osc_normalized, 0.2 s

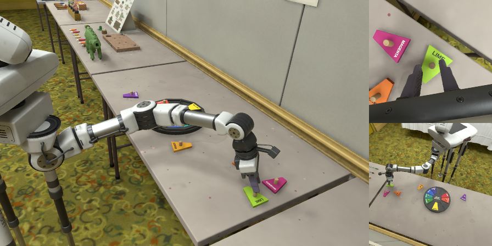R 947 1 62, 37 -5 -93, -15 -99 -1, 31. Base. Camera 766 -713 715, -8 85 -53, 99 11 4

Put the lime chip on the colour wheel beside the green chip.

[0.006, -0.009, -0.001, 0.002, 0.009, -0.005, 0.43, 0.000, 0.000, 0.000]
